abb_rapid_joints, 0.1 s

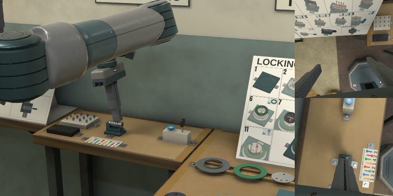R joints 94 19 -108 76 -87 83 -29, 699 -144 54, -1 -18 -98, -100 9 0, 1. L joints 115 44 -98 95 -72 97 -129, 613 272 306, 0 0 -100, 0 -100 0, 128. Torso joints 665. Camera -635 -754 590, 89 34 -31, 35 -94 -2
T_ROB_R: MoveAbsJ [93.8,18.9,-108.2,75.7,-87.4,83.3,-28.8], vmax, fine, tool0;
T_ROB_R: g_MoveTo 1.3;
T_ROB_L: MoveAbsJ [114.7,43.5,-98.3,94.8,-71.6,97.2,-128.7], vmax, fine, tool0;
T_ROB_L: g_MoveTo 128.0;
Set_torso [664.5];

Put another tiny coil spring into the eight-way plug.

T_ROB_R: MoveAbsJ [93.8,18.8,-108.2,75.7,-87.3,83.3,-28.8], vmax, fine, tool0;
T_ROB_R: g_MoveTo 13.3;
